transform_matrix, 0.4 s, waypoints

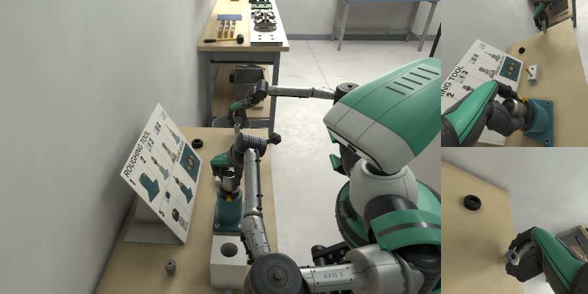R 456 -616 909, 1 -1 -100, 87 -50 1, 25, tips 15 24 124, 24 64 126, 6 64 125, -10 40 62, -21 40 56. L 455 -99 1012, 2 1 -100, -63 78 -1, 33, tips 16 -21 124, 25 -68 126, 6 -70 126, -10 -43 56, -22 -42 50. Base. Camera 403 663 1652, 8 -82 -56, -100 -9 -2
right matrix: 0.501 0.866 0.008 0.456 0.866 -0.500 -0.005 -0.616 0.000 0.010 -1.000 0.909; gripper: 0.025; thumb: 0.015 0.024 0.124; index: 0.024 0.064 0.126; middle: 0.006 0.064 0.125; ring: -0.010 0.040 0.062; little: -0.021 0.040 0.056
left matrix: -0.780 -0.625 0.019 0.455 -0.626 0.780 0.006 -0.099 -0.019 -0.007 -1.000 1.012; gripper: 0.033; thumb: 0.016 -0.021 0.124; index: 0.025 -0.068 0.126; middle: 0.006 -0.070 0.126; ring: -0.010 -0.043 0.056; little: -0.022 -0.042 0.050
base: 0.000 0.000 0.000

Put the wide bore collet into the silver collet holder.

right matrix: 0.457 0.889 0.011 0.455 0.889 -0.457 -0.004 -0.547 0.002 0.012 -1.000 0.962; gripper: 0.010; thumb: 0.016 0.039 0.121; index: 0.023 0.055 0.124; middle: 0.006 0.059 0.123; ring: -0.010 0.041 0.057; little: -0.021 0.041 0.053
left matrix: -0.780 -0.625 0.017 0.454 -0.625 0.780 0.009 -0.099 -0.018 -0.004 -1.000 1.023; gripper: 0.040; thumb: 0.016 -0.017 0.124; index: 0.025 -0.073 0.126; middle: 0.007 -0.073 0.126; ring: -0.010 -0.044 0.056
